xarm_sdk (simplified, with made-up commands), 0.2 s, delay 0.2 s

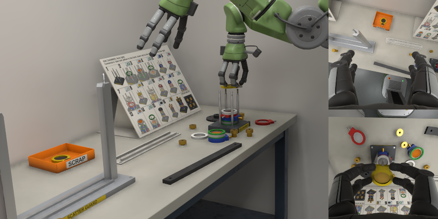R 487 -137 151, 7 1 -100, -4 100 0, 26, tips 18 -22 130, 18 20 130, -18 29 131, -18 -34 134. L 469 321 348, 47 8 -88, 17 -98 0, 126, tips 18 74 147, 18 -74 147, -18 -74 147, -18 74 147. Base. Camera -234 1352 478, 55 -80 -23, -83 -55 -5
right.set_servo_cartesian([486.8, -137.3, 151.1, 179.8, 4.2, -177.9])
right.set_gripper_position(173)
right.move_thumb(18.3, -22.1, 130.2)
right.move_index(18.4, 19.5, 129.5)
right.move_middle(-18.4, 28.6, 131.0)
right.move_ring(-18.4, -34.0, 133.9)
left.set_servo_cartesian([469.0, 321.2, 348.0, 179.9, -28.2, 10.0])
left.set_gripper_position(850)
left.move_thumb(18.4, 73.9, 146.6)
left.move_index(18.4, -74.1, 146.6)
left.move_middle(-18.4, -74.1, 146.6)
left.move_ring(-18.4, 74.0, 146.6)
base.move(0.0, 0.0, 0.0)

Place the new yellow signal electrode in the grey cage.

right.set_servo_cartesian([487.2, -135.5, 132.1, 179.8, 4.2, -177.8])
right.set_gripper_position(73)
right.move_thumb(18.3, -18.9, 128.7)
right.move_index(18.4, 14.9, 127.8)
right.move_middle(-18.4, 19.3, 127.4)
right.move_ring(-18.4, -23.4, 130.8)
left.set_servo_cartesian([468.9, 321.0, 348.2, 179.9, -28.2, 10.0])
left.move_thumb(18.4, 74.0, 146.6)
left.move_ring(-18.4, 74.1, 146.5)
base.move(0.0, -0.1, 0.0)
